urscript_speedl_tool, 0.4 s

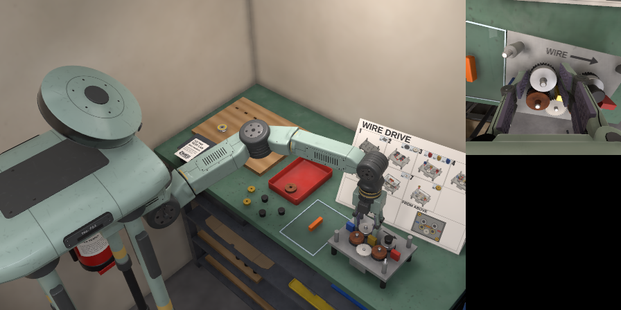R 280 1243 1032, 0 100 0, 82 0 -57, 50. Camera 1335, -7 66 75, 99 10 0

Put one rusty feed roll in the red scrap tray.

speedl(in_tool([-0.012, 0.012, -0.123, 0.00, 0.00, 0.17]), a=5)
rq_move(149)
